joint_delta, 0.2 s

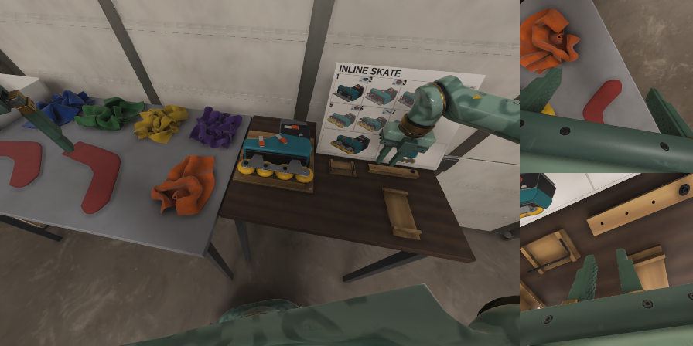R joints 85 73 -86 94 -124 97 20, 468 -461 885, 0 0 -100, -48 -88 0, 26. L joints 146 66 -116 118 155 -120 117, 398 320 1108, 0 0 -100, -45 89 0, 110. Torso joints 289. Base. Camera 159 -12 1317, 60 -10 -80, -16 -99 0

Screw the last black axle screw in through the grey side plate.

R498530486414535469187500 L500500500500500500500500 B500500500
